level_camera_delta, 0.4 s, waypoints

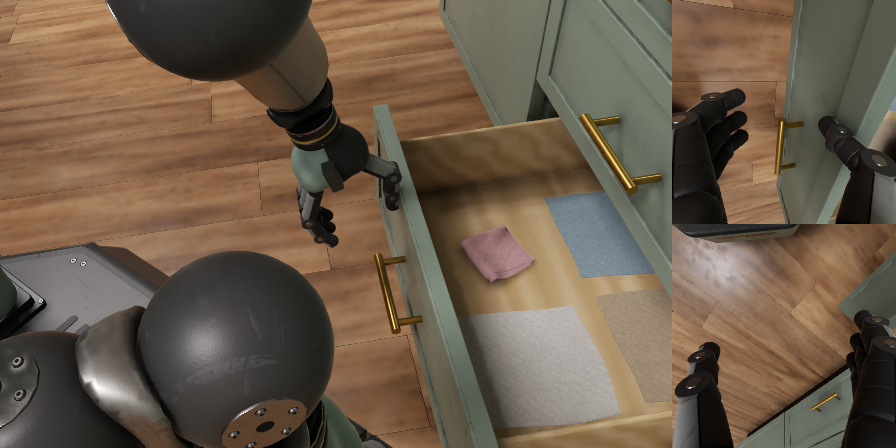R -55 450 133, 0 100 0, 60 0 80, 126, tips 0 -75 145, 23 74 147, 0 74 147, -23 74 147. L -12 605 568, 29 96 4, 95 -29 14, 71, tips 0 44 145, 23 -45 147, 0 -45 147, -23 -45 147. Camera 863, -5 74 67, 100 7 0

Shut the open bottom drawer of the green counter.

R500500500500500500500 L581507510503501483508t500507500i500500500m500500500r500499500
